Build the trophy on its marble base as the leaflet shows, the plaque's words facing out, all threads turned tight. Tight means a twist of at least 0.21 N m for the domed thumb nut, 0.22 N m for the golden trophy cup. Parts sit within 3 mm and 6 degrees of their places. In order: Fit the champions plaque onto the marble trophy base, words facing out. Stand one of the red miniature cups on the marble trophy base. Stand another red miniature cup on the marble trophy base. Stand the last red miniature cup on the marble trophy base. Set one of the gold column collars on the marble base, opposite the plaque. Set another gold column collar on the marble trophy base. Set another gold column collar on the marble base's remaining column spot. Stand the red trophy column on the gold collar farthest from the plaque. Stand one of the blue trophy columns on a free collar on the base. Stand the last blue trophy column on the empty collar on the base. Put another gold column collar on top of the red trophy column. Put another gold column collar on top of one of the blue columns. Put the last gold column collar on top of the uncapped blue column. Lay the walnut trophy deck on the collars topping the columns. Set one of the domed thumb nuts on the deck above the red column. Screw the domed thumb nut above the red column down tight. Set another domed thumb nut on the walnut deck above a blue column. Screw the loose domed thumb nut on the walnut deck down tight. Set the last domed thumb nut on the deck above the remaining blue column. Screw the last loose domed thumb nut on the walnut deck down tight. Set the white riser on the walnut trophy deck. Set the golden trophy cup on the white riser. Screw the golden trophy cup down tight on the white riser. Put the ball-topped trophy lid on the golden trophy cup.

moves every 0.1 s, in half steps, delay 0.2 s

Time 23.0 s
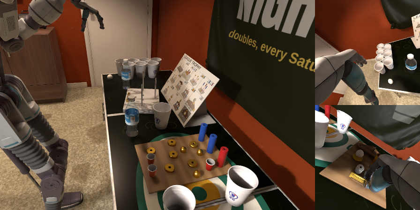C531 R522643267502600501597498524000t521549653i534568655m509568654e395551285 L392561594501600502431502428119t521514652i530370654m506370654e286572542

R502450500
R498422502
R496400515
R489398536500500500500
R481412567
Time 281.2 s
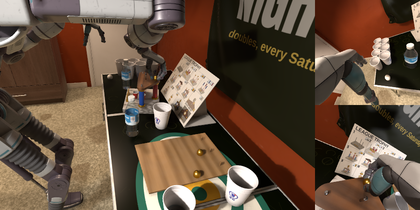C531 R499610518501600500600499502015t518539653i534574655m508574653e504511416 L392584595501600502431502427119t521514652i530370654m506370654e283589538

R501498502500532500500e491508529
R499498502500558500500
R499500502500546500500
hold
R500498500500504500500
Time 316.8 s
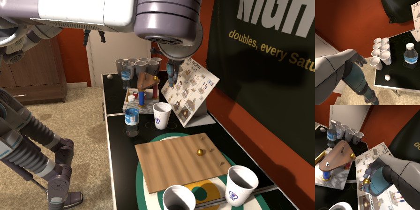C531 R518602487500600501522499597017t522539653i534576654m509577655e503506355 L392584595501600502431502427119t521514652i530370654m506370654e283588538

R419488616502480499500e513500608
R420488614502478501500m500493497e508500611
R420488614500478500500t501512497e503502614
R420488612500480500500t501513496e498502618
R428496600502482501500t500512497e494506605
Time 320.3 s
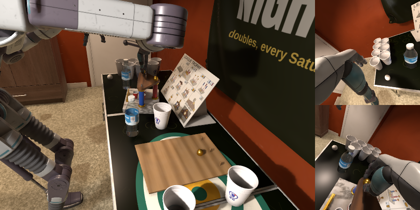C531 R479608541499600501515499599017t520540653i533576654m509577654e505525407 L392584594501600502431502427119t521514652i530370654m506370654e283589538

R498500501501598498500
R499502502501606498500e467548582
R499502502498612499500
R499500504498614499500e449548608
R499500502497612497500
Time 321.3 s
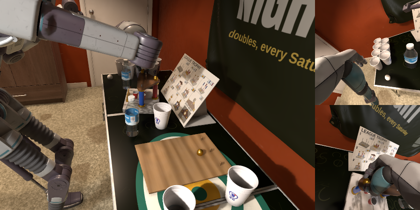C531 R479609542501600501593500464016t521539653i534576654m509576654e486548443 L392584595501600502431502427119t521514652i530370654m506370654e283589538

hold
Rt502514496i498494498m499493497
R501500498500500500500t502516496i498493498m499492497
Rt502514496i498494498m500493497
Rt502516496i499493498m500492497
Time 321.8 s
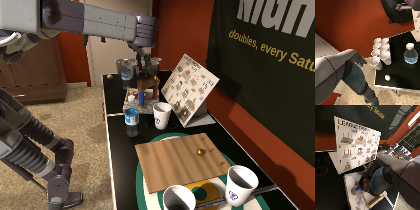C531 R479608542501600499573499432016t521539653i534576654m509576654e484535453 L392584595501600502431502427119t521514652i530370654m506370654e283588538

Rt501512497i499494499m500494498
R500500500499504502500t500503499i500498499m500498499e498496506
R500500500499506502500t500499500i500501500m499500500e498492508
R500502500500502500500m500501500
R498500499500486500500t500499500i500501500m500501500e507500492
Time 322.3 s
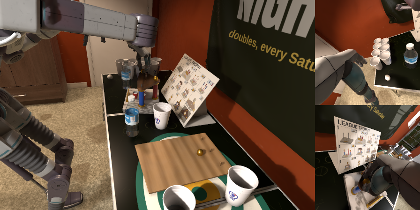C531 R479608542501600499573499431017t521539653i534576654m509576654e484535454 L392584595501600502431502427119t521514652i530370654m506370654e283588538

R499502498500444500500i499501500m500501500e523522459
R499502498500406500500t500497500i499503500m500504500e537534425
R499500498500388500500t500494500i499507500m500508500e541552399
R501498498502384501500t500494500i500508500m500508500e539558384
R501500498502386501500t500496500i500505500m500504500e540542380
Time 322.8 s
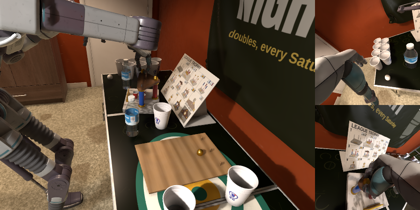C531 R479609542501600499592499460022t521536653i533579654m508579655e488538446 L392584595501600502431502428119t521514652i530370654m506370654e283589538

R501498498504388499500t500499500i501501500
R501498498504386499500m501499500e545464390
R501498498504386501500
R501498498501396502500i500499500e530448419
R503500497501406502500
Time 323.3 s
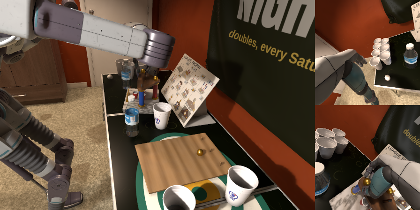C531 R479609541502600500582499558034t521531653i534586654m509586655e499542419 L392584595501600502431502427119t521514652i530370654m506370654e283589538

R504496499503416503500e519442464
R502498501503430505500
R504498501503440505500
R502498501501444502500
R504498501501452502500
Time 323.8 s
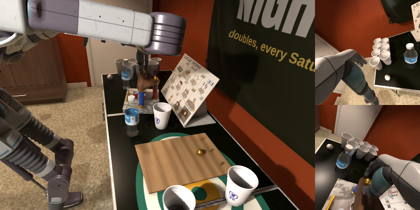C531 R479609541501600500514499599033t521531653i534585654m509585655e504528407 L392584595501600502431502427119t521514652i530370654m506370654e283589538

R501498502501472502500
Re499494504
hold
hold
hold
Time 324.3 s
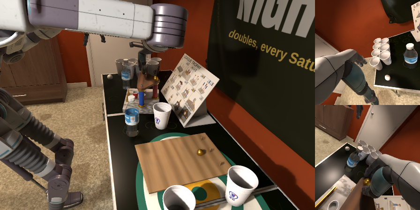C531 R479609541500600502481498598033t521531653i534585654m509585655e505523408 L392584595501600502431502427119t521514652i530370654m506370654e283589538

R500500500500496500500t500501500m500499500
R500498500500494500500t500504500i500497500m500495500
R500500500500498500500t500508500i500493500m500492500
R500500500500508500500t500510500i500490500m500490500
R499502498500528500500t500504500i500496500m500498500e500522487
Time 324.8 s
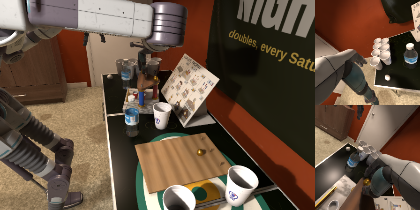C531 R479609541499600502478498598031t521532653i534584654m509584655e505523408 L392584595501600502431502427119t521514652i530370654m506370654e283588538

R499502498498546499500t500499500i500496500m499500499e496562478
R496502499500556500500t501504499i499499500m499495498e488596478
R500500500500560500500t501510497i499496499m499491497e479606485
R500500500501572498500t502517495i499494498m500488496
R500500500501584498500t502518495i499493498m500488496
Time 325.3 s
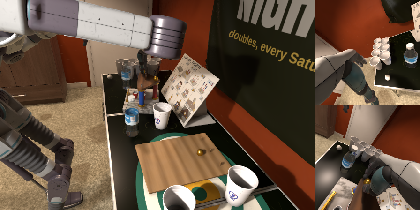C531 R478609541499600501506499600020t521538653i534576655m509581655e504534405 L392584595501600502431502427119t521514652i530370654m506370654e283589538

R500498500501594498500i499492497
R499500502499604498500t501516495e465552573
R499500502499612498500t500516495
R500500500499614498500e453532609
R500500500496612499500e451518613
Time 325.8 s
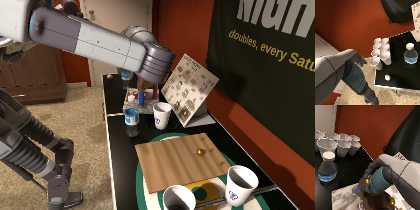C531 R479609541500600502574499567016t523540653i534575654m510579655e496553412 L392584595501600502431502427119t521514652i530370654m506370654e283589538

R500500500496612499500e459484617
R498500499496608499500e474438613
R498500499496598499500e489392605
R499498498496588499500e489384593
R499498496496570499500t499509498i499496499m499494498e486412569
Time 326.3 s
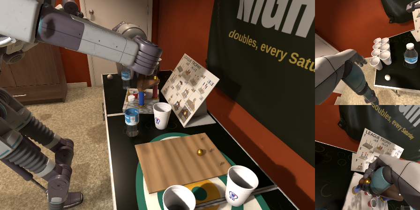C531 R479609542500600501596500474016t523540653i534575654m510578655e486553439 L392584595501600502431502427119t521514652i530370654m506370654e283588538

R499498496498542501500t500501500i500499500m500499500e489454538
R499498496498516501500t499500500i500501500m500501500
R499500496498500501500t499500500
R499500498499472502500t499500500i500501500m500502500e511506483
R499500498500430500500t500500499i500501500m500502500e528520448
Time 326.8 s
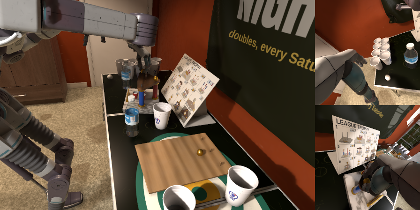C531 R479609542501600499571499430019t524538654i535576654m509579655e484534454 L392584595501600502431502427119t521514652i530370654m506370654e283588538

R497500497500398500500t500496499i500504500m500505500e540538414
R497500497500384500500t499493499i499508500m500505499e541560391
R499500496502382501500i499508500e538562380
R501500496502386501500i499505500e543528379
R501498498502386499500t499499500i499500500
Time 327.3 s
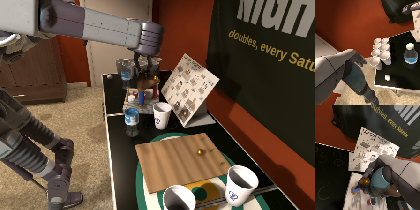C531 R479609542501600499599499485027t523535653i535581654m509583655e490541440 L392584595501600502431502428119t521514652i530370654m506370654e283589538

R501498498502384501500e545460392
R501496496504386501500e538450403
R501496496503396503500
R501498496503406503500e522448446
R502498499503418503500
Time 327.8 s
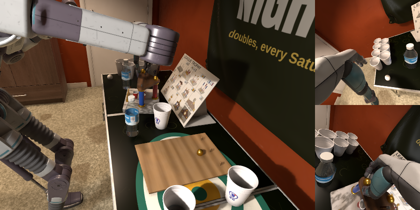C531 R479609541502600499564499577034t522531653i533585654m509585654e501538413 L392584595501600502431502427119t521514652i530370654m506370654e283589538

R504496501504432501500
R502498501501442502500m500499500
R502498501501444502500
R503496503502456501500e501478504
R502498501502478501500
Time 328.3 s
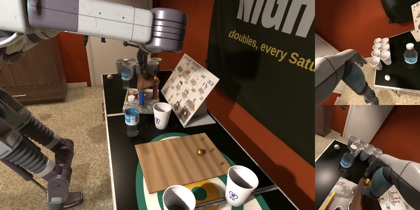C531 R479609541500600500501500600033t522531653i533585654m509585654e505525407 L392584595501600502431502427119t521514652i530370654m506370654e283589538

hold
hold
hold
hold
R501500502500494500500i500499500m500498500
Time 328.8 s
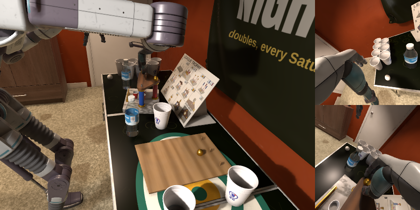C531 R479609541500600501481499598033t522531653i533585654m509584654e505523408 L392584595501600502431502427119t521514652i530370654m506370654e283588538

R501500502500492500500t500504500i500496500m500495500
R501500502500498500500t500507500i500492500m500492500
R500500500500508500500t500510500i500490500m500495500
R498502499500528500500t500509500i500496500m499500500e499518489
R498502499500546500500t500497500i500496500e496556480
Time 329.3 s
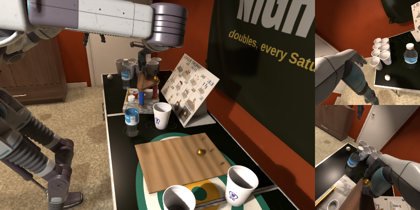C531 R479609541499600501479499598023t522535653i533579654m509579655e505523408 L392584595501600502431502427119t521514652i530370654m506370654e283589538

R498502499500556500500t501503499i500499499m500495498e488592478
R500500500500560500500t502509497i499495498m500491497e479606485
R502500501501572498500t502516495i499493497m500489496
R500500500501584498500
R500498500501594498500i499493498
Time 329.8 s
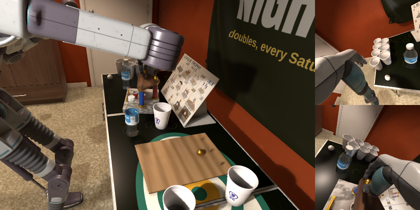C531 R479609541499600501523500597018t522538653i533575654m509579654e502539404 L392584595501600502431502427119t521514652i530370654m506370654e283589538

R499498502499604498500t500513496e465552573
R501498502499612498500m499490497
R499498502499614498500e455532610
R500498500497606497500e453522607
R500498500497588497500e456514591
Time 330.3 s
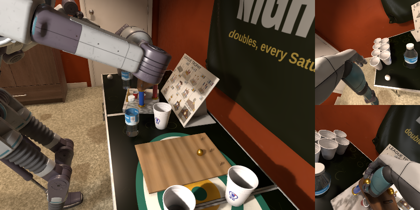C531 R479609542499600502591500542017t523539652i534575654m509578654e494555417 L392584595501600502431502427119t521514652i530370654m506370654e283588538

R498498499497574497500e466496578
R498500499496568499500e484456573
R498500499498572501500e501400582
R498500499498582499500e499374587
R499498498496580499500t499509498i499496499m500495498e487396578
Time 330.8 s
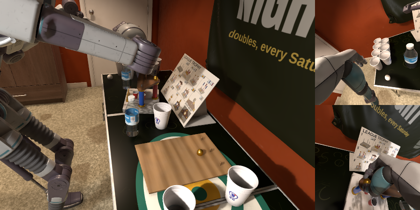C531 R479609542501600501595499469016t523539652i534575654m508577655e485555439 L392584595501600502431502427119t521514652i530370654m506370654e283588538

R499498498498552501500t500502500i500499500m500499500e488442548
R499498498499522502500t500499500i500501500m500501500
R499498498499500502500
R499500498499480502500t500499500i500501500m500501500e507502490
R498500499499438502500e523520457
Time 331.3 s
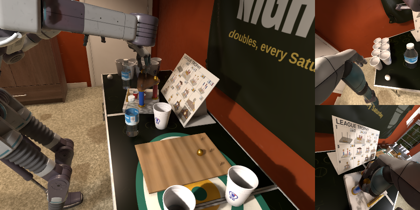C531 R479609542502600500571498429019t523538653i534576654m508579655e484535454 L392584595501600502431502427119t521514652i530370654m506370654e283589538

R498500499500402500500t500496500i500503500m500504500e538536422
R497500497500386500500t499495500i499507500m500506500e542556396
R499498496502384501500i499508499m500506499e538560382
R501500496502386501500i499506500m500503500e539538378
R502498499502386499500t499499501i500502501
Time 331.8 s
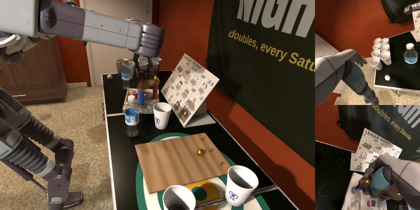C531 R479609542501600499600499492029t523533653i534582654m508583655e490541441 L392584595501600502431502428119t521514652i530370654m506370654e283589538

R501500498502384499500i500500501e547464391
R501496498504386501500i500499500
R501496496503394503500e531450417
R503496497503404503500
R504496499503416503500e517444465
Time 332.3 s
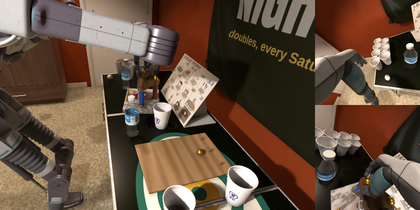C531 R479609541502600499560500580033t522532654i534585655m509585655e501539414 L392584595501600502431502427119t521514652i530370654m506370654e283589538

R502500501503430503500
R504496501503440503500
R502498501501444502500
R504496501502454501500e502476509
R501498502502474501500
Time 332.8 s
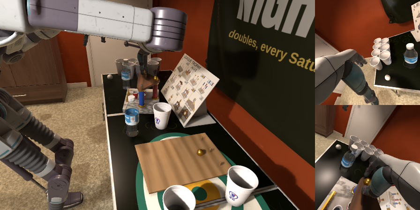C531 R479609541500600500498500600033t522532654i534585655m508585655e505526407 L392584595501600502431502427119t521514652i530370654m506370654e283589538

R501498502502490501500
hold
hold
R501500498500496500500t500504500i500497500m501497500
R500500500500494500500t500507500i500494500m501493500
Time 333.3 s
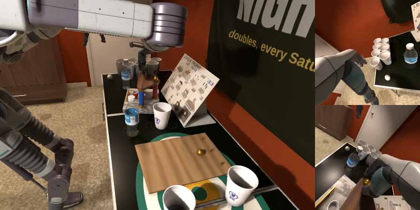C531 R479609541500600501481499598033t522532654i534585655m508585655e505523408 L392584595501600502431502427119t521514652i530370654m506370654e283588538

R500500500500498500500i500491500m500490500
R500500500500508500500t500506500i500495500m500494500
R498500499500528500500t500500499i500495500m500499500e501518490
R498502499500546500500t500504499i500499500m500497499e496558480
R496502499500556500500t501511497i499496499m499493497e488592478
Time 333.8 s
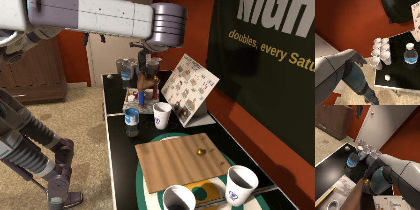C531 R479609541500600501483499598020t522537654i534577655m509579656e505523408 L392584595501600502431502427119t521514652i530370654m506370654e283588538

R498498499500560500500t501517495i499494498m499490496e477604485
R500500500500572500500t502518494i499493497m499489495
R499498502501584498500t502517495i499492497m500489495
R499498502501594498500m500489496
R499498504499604498500e465554573
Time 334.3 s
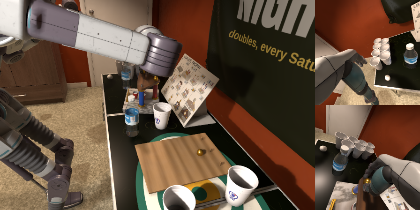C531 R479609541499600501538499593016t522540653i534576654m509578655e501543404 L392584595501600502431502427119t521514652i530370654m506370654e283588538

R499498502499612498500
R499498502499614498500e455532610
R499498502497614497500e453516615
R499500502497614497500e457482621
R498500501496610499500e473434617
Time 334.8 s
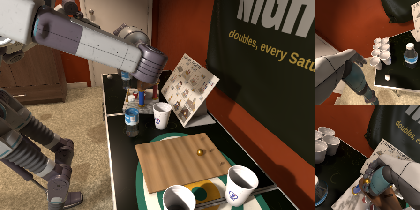C531 R479609542500600502597500522016t522540653i534576654m509577655e491557422 L392584595501600502431502427119t521514652i530370654m506370654e283589538

R499498502496598499500e487390607
R500498500496588499500e486386594
R500498500496568499500t500508498i499496499m500495498e486416569
R500498500498540499500t500501500i500501500m500500501e489456538
Rt500499500m500501500
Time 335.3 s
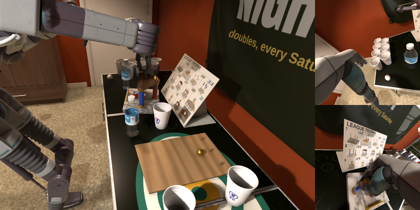C531 R479609542501600500579499438016t522540653i534576654m509577655e485540449 L392584595501600502431502427119t521514652i530370654m506370654e283588538

R499498498498498501500
R499500498498470501500t500499500i500501500m500500499e512508481
R498500499500426500500m500501500e529522446
R499500498502396501500t500495500i500505500m500506500e541540412
R499498498502386501500t499494500i499507500m500507500e541558391
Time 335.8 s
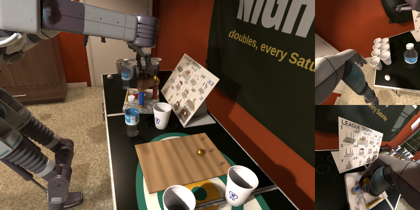C531 R479609542501600499581498441020t522537653i534578654m509579655e484535453 L392584595501600502431502427119t521514652i530370654m506370654e283589538

R499502496502386501500i499507500m500506499e538560382
R501500498502388499500i500503500m500502499
R502498499502388499500m500499500
R501498498502386501500i500499500
R501500496501390502500m500499500e537456405
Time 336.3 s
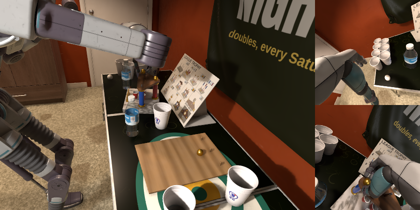C531 R479609542502600499592498538033t522532653i534586654m509586654e495545427 L392584595501600502431502427119t521514652i530370654m506370654e283589538

R503498497503400503500
R502500499503408505500e521444450
R502500499503422505500
R504496501503436503500
R502500501501444504500
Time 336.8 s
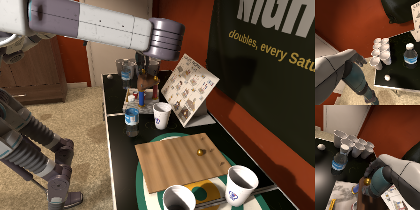C531 R479609541502600500526499597033t521531653i534585654m509585654e503533408 L392584594501600502431502427119t521514652i530370654m506370654e283589538

R504498501499446504500
R503496503501460502500e502478509
R501500502501482502500
hold
hold
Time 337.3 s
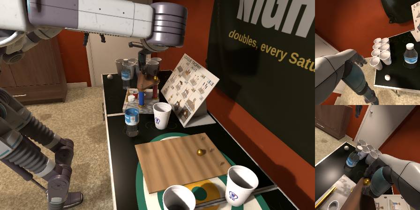C531 R479609541501600501481499598033t521531653i534585654m509585654e505523408 L392584595501600502431502427119t521514652i530370654m506370654e283589538

R500498500500500500500t500501500
R500500500500496500500t500504500i500497500m500496500
R500500500500494500500t500508500i500493500m500493500
R500500500499498502500t500510500i500490500m500490500
R502500501500508500500t500505500i500495500m500495500
